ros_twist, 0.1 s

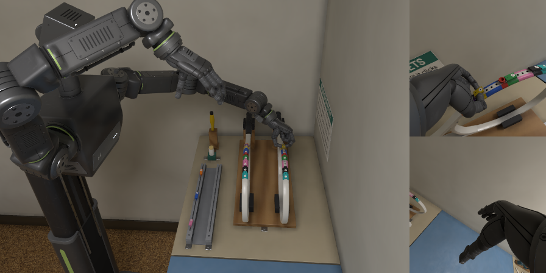R 484 -143 722, 0 0 -100, 100 0 0, 81, tips 13 -10 103, 18 89 104, 3 90 105, -11 90 102, -24 88 86. L 666 302 271, 8 -34 -94, -99 -13 -4, 2, tips 15 -27 91, 15 -47 92, 5 -38 53, -9 -36 47, -18 -35 43. Base. Camera 683 -836 1097, -23 80 -56, 97 22 -8

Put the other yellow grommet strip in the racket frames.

right_twist: {linear: {x: 0.000, y: 0.000, z: 0.000}, angular: {x: 0.00, y: 0.00, z: 0.00}}
right_gripper: {position: 0.081}
right_thumb: {thumb_x: 0.000, thumb_y: 0.000, thumb_z: 0.000}
right_index: {index_x: 0.000, index_y: 0.000, index_z: 0.000}
right_middle: {middle_x: 0.000, middle_y: 0.000, middle_z: 0.000}
right_ring: {ring_x: 0.000, ring_y: 0.000, ring_z: 0.000}
right_little: {little_x: 0.000, little_y: 0.000, little_z: 0.000}
left_twist: {linear: {x: 0.001, y: 0.001, z: -0.012}, angular: {x: 0.00, y: 0.00, z: 0.00}}
left_gripper: {position: 0.000}
left_thumb: {thumb_x: 0.000, thumb_y: 0.000, thumb_z: 0.000}
left_index: {index_x: 0.000, index_y: 0.000, index_z: 0.000}
left_middle: {middle_x: 0.000, middle_y: 0.000, middle_z: 0.000}
left_ring: {ring_x: 0.000, ring_y: 0.000, ring_z: 0.000}
left_little: {little_x: 0.000, little_y: 0.000, little_z: 0.000}
cmd_vel: {linear: {x: 0.000, y: 0.000}, angular: {z: 0.00}}
